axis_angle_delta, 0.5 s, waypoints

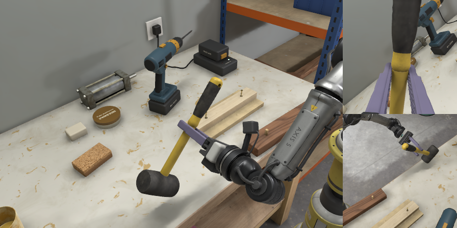R 503 142 221, 64 -77 -6, -58 -42 -70, 23. Camera 456 679 691, 12 -78 -62, -99 -10 -7

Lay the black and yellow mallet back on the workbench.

position: 7.4 3.6 -12.8; rotation: 0.83 -0.55 -0.07 40.9; gripper: 0.0
